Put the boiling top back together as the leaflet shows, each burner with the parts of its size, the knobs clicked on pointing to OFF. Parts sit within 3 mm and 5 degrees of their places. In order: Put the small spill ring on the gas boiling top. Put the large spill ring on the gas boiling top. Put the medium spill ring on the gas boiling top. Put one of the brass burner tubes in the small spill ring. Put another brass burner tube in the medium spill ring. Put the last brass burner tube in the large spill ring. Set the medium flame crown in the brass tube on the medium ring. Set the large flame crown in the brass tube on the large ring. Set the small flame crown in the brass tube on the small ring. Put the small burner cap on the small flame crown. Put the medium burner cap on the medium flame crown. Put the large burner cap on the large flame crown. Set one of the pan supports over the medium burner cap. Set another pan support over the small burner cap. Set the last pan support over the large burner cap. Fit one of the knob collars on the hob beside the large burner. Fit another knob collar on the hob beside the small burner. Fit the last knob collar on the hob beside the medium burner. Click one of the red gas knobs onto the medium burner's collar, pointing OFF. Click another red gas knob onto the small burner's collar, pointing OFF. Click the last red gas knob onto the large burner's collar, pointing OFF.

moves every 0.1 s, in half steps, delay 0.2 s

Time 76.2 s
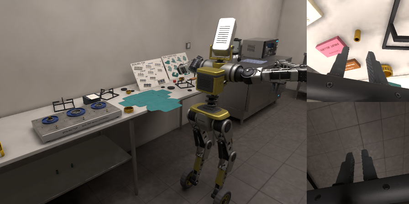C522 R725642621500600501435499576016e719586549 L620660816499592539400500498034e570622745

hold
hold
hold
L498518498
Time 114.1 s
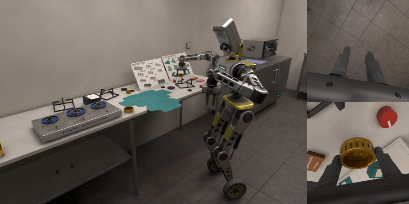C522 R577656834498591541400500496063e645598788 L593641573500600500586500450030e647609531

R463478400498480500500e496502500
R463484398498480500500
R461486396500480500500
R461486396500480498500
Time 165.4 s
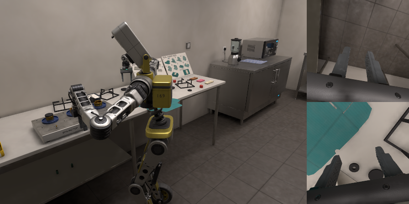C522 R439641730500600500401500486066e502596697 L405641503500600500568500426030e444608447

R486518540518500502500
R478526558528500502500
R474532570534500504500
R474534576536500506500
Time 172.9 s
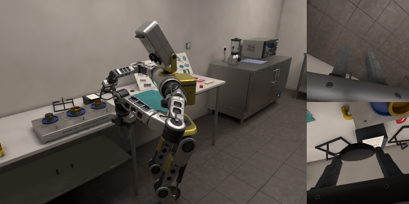C522 R405638657455572553424500435064e474601685 L463641478500600500588500452030e518608437

hold
R500498500
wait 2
R494500488500492500500
R486502476500482500500
R478502464500474500500
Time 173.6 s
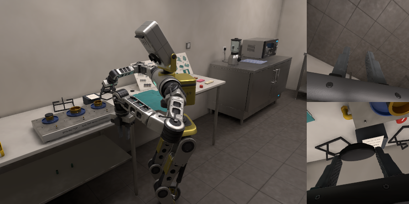C522 R404638657455572552424500435064e474601685 L463641478500600500588500452030e518608437

R474504456500468500500
R472504452502464502500
R472506452502464502500
R474506454500466500500
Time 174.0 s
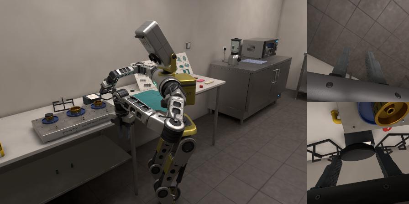C522 R400639650447573543437500422064e472601684 L463641478500600500588500452030e518608437

R474508456500466500500
R478510458500468500500
R482510464500474500500
R488510476500482500500
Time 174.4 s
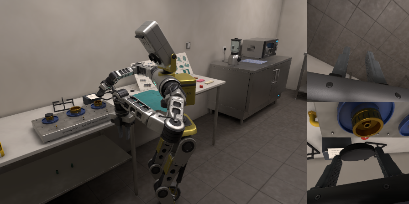C522 R394641640437572528460500408064e471602683 L463641478500600500588500452030e518608437

R492512486500490500500
hold
R500502498
hold
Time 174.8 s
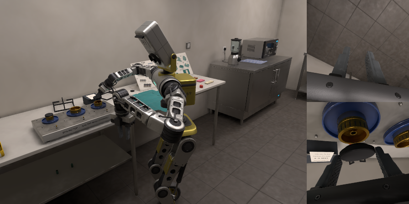C522 R391644634433572518474501403064e470603682 L463641478500600500588500452030e518608437

hold
R500512502
R500524504
R500526506
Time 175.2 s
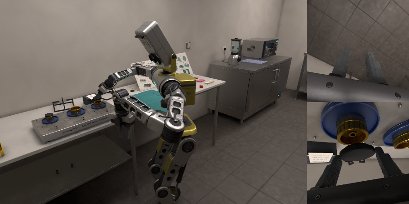C522 R391645634433572518474500403064e469603682 L463641478500600500588500452030e518608437

R500520504
R500516502
R500512500
R502508500
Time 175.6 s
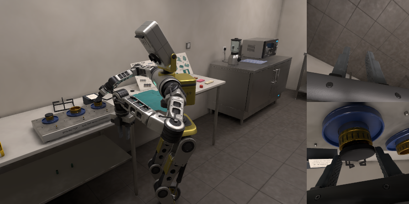C522 R391651635433572518474500403064e470605683 L463641478500600500588500452030e518608437

R502502498
hold
R500500500500498500500
hold
hold
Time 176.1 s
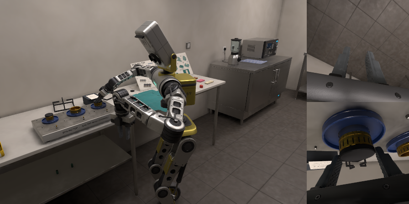C522 R391652635433572518474500403064e470605683 L463641478500600500588500452030e518608437

R500500500500500500516
hold
hold
hold
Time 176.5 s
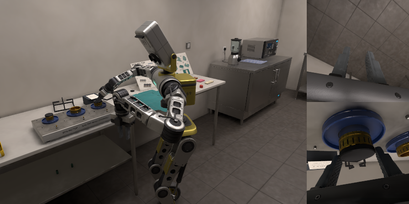C522 R391652635433572517475500403081e470605683 L463641478500600500588500452030e518608437

R500498500
R502482504500502500500
R510464512498504498500
R528464540496510492500
R548474566496516486500
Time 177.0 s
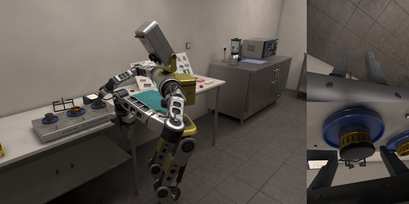C522 R391649635433572518474500403080e471604683 L463641478500600500588500452030e518608437

R560486582494520482500
R561494586492520480500
R561498586492520482500
R563498586492522482500
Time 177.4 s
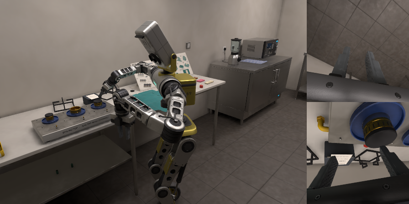C522 R402644650444580522462500407080e485599690 L463641478500600500588500452030e518608437

R563498586492522482500
R563498586490522482500
R563498586490522482500e568492506
R563498586490522484500
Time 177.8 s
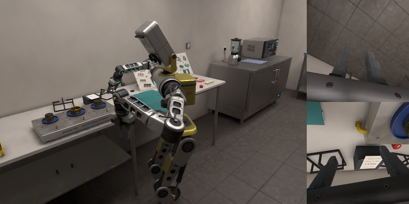C522 R416644669460588525448500415080e502594693 L463641478500600500588500452030e518608437

R563498584488522484500
R563498584488522484500
R563498584486522484500
R563496584486522486500
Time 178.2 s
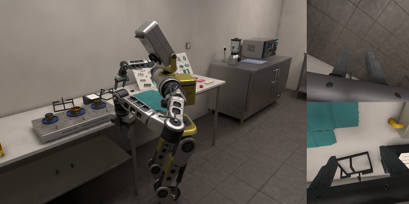C522 R430643688475594522434500425080e515592693 L463641478500600500588500452030e518608437

R562496582486520486500e528502496
R562496582486520486500
R562498582486522488500
R562498580486522488500
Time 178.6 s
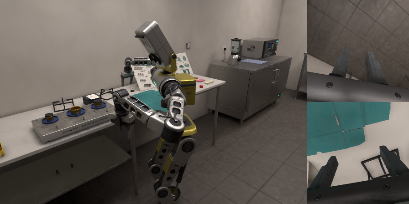C522 R444642707488598513423500436080e523592692 L463641478500600500588500452030e518608437

R554496572486518490500
R544496560488516492500
R532498542492512494500
R520498526496508496500
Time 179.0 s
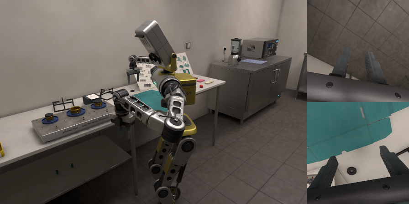C522 R457641724498600503414500449080e523590692 L463641478500600500588500452030e518608437

R510498514
hold
hold
hold
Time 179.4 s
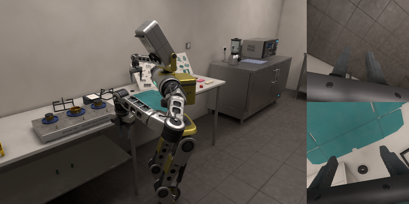C522 R460641729500600500412500453080e522590692 L463641478500600500588500452030e518608437

hold
B499500501
B491500508
B476500522
R502500498 B461499535
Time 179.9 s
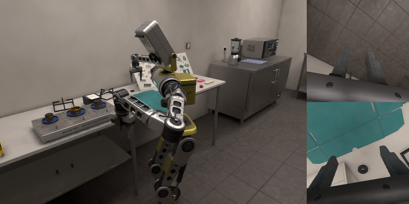C522 R460641729500600500412501452080e522590692 L465641477500600500588500453030e521608437

B453498542
L504498500 B455498541
L500500500 B464499533
B479499519
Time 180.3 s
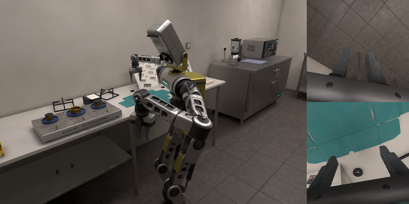C522 R460641724500600500418500442080e526590695 L495641475500600500593500463030e554608441

R498500500 L496502500 B493500503
B501500488
B502500473
R502500502 L500500500 B501500460
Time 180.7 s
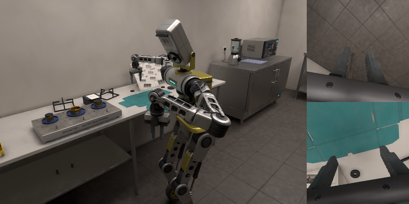C522 R461641723500600500420500440080e527590696 L503641475500600500594500466030e564608443

R504500504 L500498502 B500500449
R504500502 B500500440
L498500500 B500500433
B500500429
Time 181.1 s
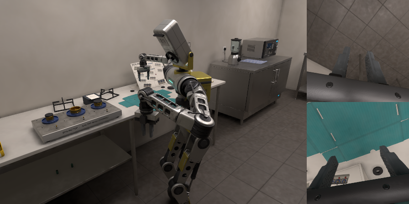C522 R486641736500600500411500453080e547590698 L487641485500600500587500451030e542608443

L500500502 B499500429
B499500432
L500500500 B500500437
B500500445
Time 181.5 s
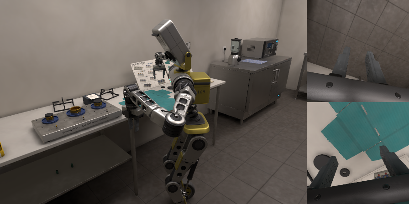C522 R523641747500600500404500474080e575590697 L469641502500600500575500434030e514608449

B500500455
B500500468
R498500500 L502500498 B500500481
R496500500e496510504
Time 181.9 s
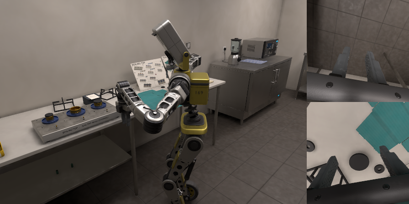C522 R549641750500600500401500488080e593590693 L460641515500600500564500424030e496608457

R496500500e494508506
hold
hold
hold
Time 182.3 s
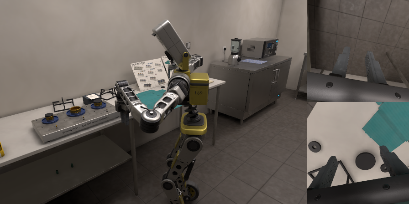C522 R550641750500600500401500489080e594591693 L459641516500600500564500423030e495608457

R498508510504506500518
R498518522510512500500
R496526534516518500500
R496530542518522500500
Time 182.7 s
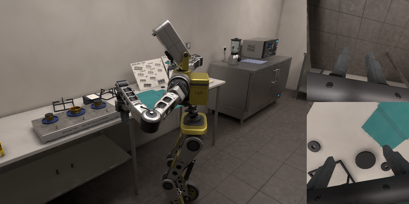C522 R550643752500600504400501493098e593591693 L459641516500600500564500423030e496608457

R496532546520524500500
R498534546522526500500
R498536546522526498500
R496536546520526496500
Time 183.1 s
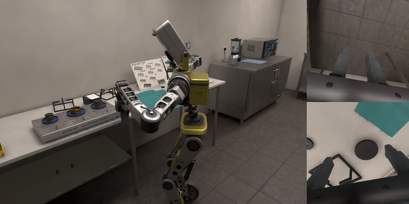C522 R549649761502599516400501509098e591592694 L459641516500600500564500423030e496608457

R496536546520526496500
R498538544520524496500
R500538538518520494500
R500536530514516494500
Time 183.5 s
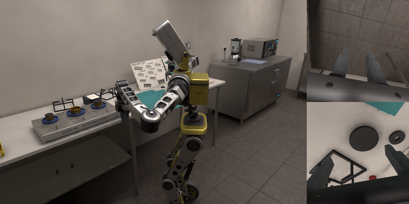C522 R548659772511594532405500532098e584593698 L459641516500600500564500423030e496608457

R498532518508510498500
R500524510504506500500
R502512504
hold
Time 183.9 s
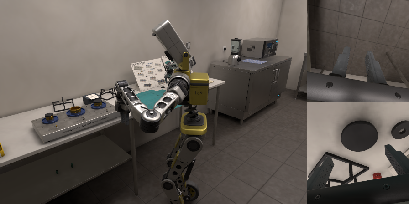C522 R548665777516592537408500539098e579594700 L459641516500600500564500423030e496608457

hold
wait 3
R498502500
hold
R498502500
